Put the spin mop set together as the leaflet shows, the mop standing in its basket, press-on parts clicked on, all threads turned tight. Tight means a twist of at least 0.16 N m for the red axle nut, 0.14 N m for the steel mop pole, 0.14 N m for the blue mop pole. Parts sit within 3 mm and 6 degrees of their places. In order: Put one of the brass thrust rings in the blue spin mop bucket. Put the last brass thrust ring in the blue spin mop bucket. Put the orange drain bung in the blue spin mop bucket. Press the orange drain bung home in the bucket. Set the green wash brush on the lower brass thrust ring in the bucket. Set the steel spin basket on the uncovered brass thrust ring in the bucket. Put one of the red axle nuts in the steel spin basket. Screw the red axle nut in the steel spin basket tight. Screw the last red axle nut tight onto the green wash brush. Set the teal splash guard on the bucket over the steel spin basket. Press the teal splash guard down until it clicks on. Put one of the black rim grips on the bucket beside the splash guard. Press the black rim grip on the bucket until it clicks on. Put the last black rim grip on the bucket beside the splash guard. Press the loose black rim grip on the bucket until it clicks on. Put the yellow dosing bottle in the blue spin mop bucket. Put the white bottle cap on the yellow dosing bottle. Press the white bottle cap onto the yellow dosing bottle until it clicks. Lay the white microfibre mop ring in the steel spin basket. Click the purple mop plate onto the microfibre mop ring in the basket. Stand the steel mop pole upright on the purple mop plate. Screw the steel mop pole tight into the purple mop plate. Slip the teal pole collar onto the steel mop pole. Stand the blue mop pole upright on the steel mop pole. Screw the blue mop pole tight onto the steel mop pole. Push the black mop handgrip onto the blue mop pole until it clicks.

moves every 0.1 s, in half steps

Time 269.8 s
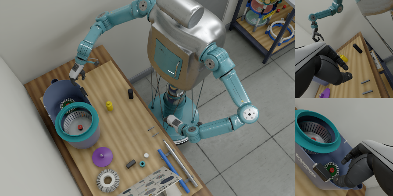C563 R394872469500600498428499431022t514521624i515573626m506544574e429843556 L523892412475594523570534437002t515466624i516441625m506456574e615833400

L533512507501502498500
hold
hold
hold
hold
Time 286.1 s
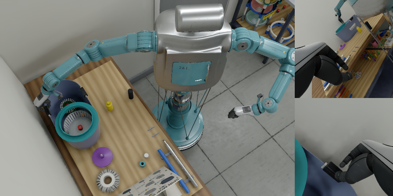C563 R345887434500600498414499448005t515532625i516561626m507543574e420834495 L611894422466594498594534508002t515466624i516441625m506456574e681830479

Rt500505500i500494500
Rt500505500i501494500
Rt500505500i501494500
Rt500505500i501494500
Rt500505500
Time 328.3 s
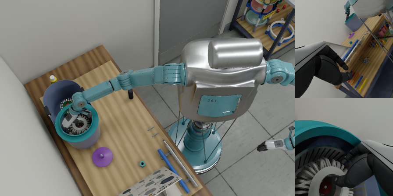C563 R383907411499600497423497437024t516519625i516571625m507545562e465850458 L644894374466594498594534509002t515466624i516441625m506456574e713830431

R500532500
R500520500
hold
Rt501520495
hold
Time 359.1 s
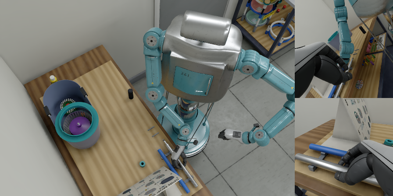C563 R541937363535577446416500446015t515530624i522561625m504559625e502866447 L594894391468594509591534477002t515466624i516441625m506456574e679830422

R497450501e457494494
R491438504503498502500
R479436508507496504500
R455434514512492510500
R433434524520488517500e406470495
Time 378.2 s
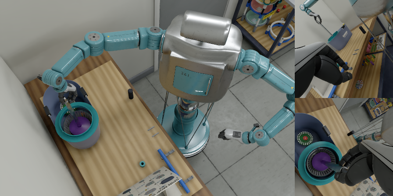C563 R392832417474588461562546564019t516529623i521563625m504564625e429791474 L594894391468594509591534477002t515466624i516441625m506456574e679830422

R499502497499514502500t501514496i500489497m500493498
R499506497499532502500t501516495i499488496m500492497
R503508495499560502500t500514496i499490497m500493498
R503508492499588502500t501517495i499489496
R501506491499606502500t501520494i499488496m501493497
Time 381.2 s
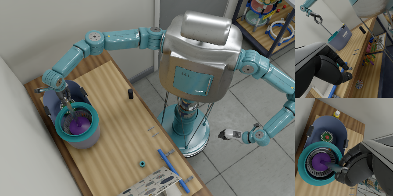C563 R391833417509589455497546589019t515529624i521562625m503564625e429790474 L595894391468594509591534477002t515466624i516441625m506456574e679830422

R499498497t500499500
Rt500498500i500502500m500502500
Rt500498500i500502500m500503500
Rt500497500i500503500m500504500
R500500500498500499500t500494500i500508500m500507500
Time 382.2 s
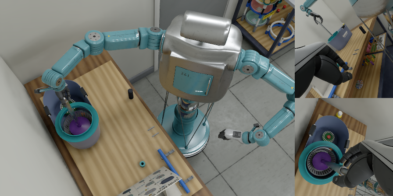C563 R391832417516588455484547587038t515520625i521573626m504573625e429790474 L594894391468594509591534477002t515466624i516441625m506456574e679830422

R492500495500396500500
R493500493499388502500
R494500491499386502500e500494500
R495500492500386500500e501494498
R499500490500384500500e501498498
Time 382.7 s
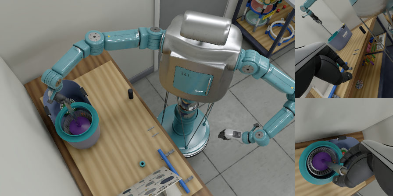C563 R390832416547588491417547530038t515520625i521573626m504573625e429789473 L594894391468594509591534477002t515466624i516441625m506456574e679830422

R501500491500384500500e501502503
R502500489500386500500e502502501
R504500490500386500500e502502501
R507500493498384499500e499504502
R508500495498384499500e498504503
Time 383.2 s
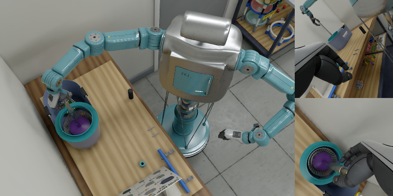C563 R391832416531588536434547442038t515520625i521573626m504573625e429790473 L594894391468594509591534477002t515466624i516441625m506456574e679830422

R507500497499386502500e498504506
R509500496499386502500
R512500500500386500500
R511500502500384500500
R510500504500384500500
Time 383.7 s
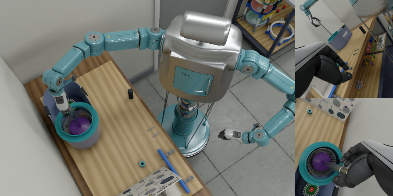C563 R392832416483589543518546413038t515520625i521573626m504573625e429791474 L594894391468594509591534477002t515466624i516441625m506456574e679830422

R507500507500386500500e501500503
R506500509500386500500e501496503
R505500508500386500500
R504500509500386500500
R501500510501384503500
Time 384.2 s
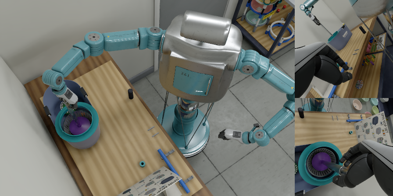C563 R392832417454588506584546473038t515520625i521573626m504573625e429792474 L594894391468594509591534477002t515466624i516441625m506456574e679830422

R498500511501384503500
R496500510500386500500t500503500i500497500m500499500e501496498
R495502508500386500500t500507500i500493500m500495500e499496497
R494500506500386500500e503494499
R495500504500418500500t500506500i500493500m500495500e501498498
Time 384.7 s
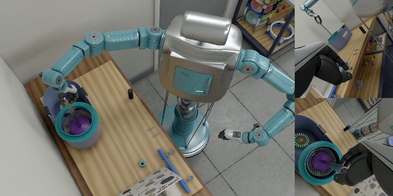C563 R391832417471588463567547558027t515526625i521567626m504569625e428792475 L594894391468594509591534477002t515466624i516441625m506456574e679830422

R497500501500464500500t500505500i500495500m500495500
R500502500t500501499i500497499m500499499
Rt501507498i500495498m500498499
Rt501512496i499492497m500498498
R501502498500514500500t501516496i499490497m500496499
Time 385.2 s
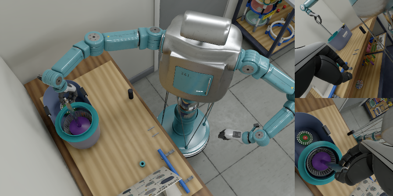C563 R392833417473588461563546563019t515530624i521563625m504566625e429792474 L594894391468594509591534477002t515466624i516441625m506456574e679830422

R501506498500534500500t501514496
R503506495500564500500t501515496i500490497m500494499
R504506493500592500500t502517495i500489497
R502506489500606500500t502519494i499488496m500493498
R499506490500612500500t502521493e501498506
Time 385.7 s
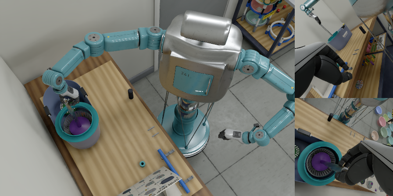C563 R392833417455589489589546506018t515530624i521561625m504565624e428793474 L595894391468594509591534477002t515466624i516441625m506456574e679830422

R499506490502612501500e500494500
R496504491502612501500e500498500
R494504491501612503500e500500504
R494504491501614503500e500498504
R490504494502614501500e502498501
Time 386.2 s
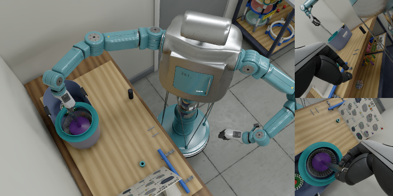C563 R392833416468589533551546427017t516531624i521560624m503565624e429792474 L595894391468594509591534477002t515466624i516441625m506456574e679830422

R489504495502612501500e501498498
R488504497502612501500e499498497
R489504498502612501500e499496497
R490504501503612499500e503494499
R491504504503612499500
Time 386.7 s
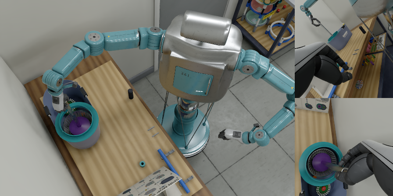C563 R391833415512589545465546418017t516531624i521560624m503565624e429791474 L595894391468594509591534477002t515466624i516441625m506456574e679830422

R490504505503612499500
R490506508503612499500
R492506509501612498500t500520493m501493498
R494506510502612497500e502494497
R495506511502612497500
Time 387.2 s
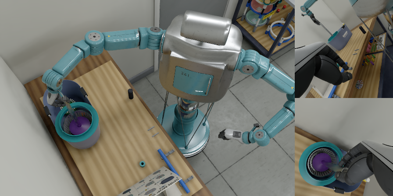C563 R390833416545589513412546488017t516531624i521560624m503565624e429790474 L595894391468594509591534477002t515466624i516441625m506456574e679830422

R500504512502612497500
R502506511502612497500
R504506509500612496500
R506506509499612497500e498498499
R507506507499612497500e501498506
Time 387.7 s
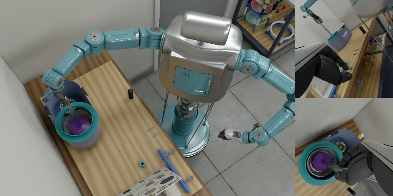C563 R390833417534589469444546569017t516531624i521560624m503565624e429790474 L595894391468594509591534477002t515466624i516441625m506456574e679830422

R508506505498612496500e500502504
R508506505498610496500t499518494i500492498e498506503
R506502502499578497500t499508498i500496499m501497499e500502500
R503498499498534499500t500499500i500501500m500501500
R501496498
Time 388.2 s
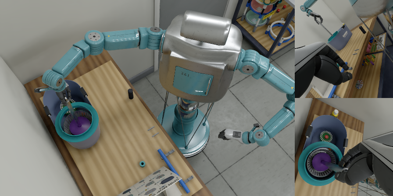C563 R391833417508588454498546589019t515530624i521561625m504566624e429790474 L594894391468594509591534477002t515466624i516441625m506456574e679830422

R501498498497502498500t501498500i500502500m500502500
R500498500t500498500i500502500m500502500
Rt500496500i500504500m500504500
Rt500493500i500509500m500506500
Rt500493500i500509501m500505501
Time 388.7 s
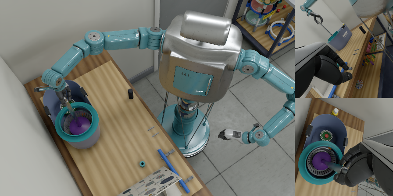C563 R391833417509588453499547588030t516524624i521568625m503571624e429790474 L594894391468594509591534477002t515466624i516441625m506456574e679830422

Ri500507501
hold
R500500500500498500500
R498500499502468501500i500501500m501500500
R495500497501424503500
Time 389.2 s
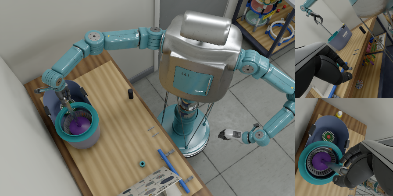C563 R391833417516588455484547587037t515521624i521573625m504573625e429790474 L594894391468594509591534477002t515466624i516441625m506456574e679830422

R492500495499396502500
R492500495500388500500
R494500491500386500500e502494497
R498500489500384500500e502492497
R499498490500384500500
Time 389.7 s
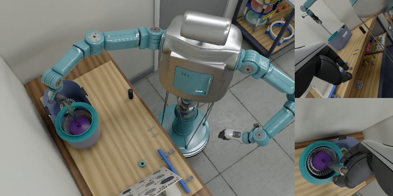C563 R391833416547588491417547530037t515521624i521573625m504573625e429789474 L594894391468594509591534477002t515466624i516441625m506456574e679830422

R499500490500386500500
R502500489499386502500
R505500492499384502500
R506500494500384500500e499500502
R508500495500386500500e499500502
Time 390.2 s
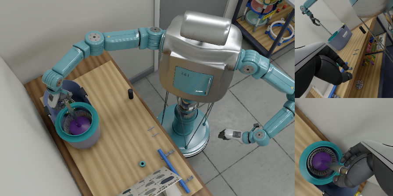C563 R391833416530588536433547442037t515521624i521573625m504573625e429790474 L594894391468594509591534477002t515466624i516441625m506456574e679830422

R509500494500386500500
R509500496500384500500
R510500499500384500500
R510500504500386500500e500498504
R508500505500386500500
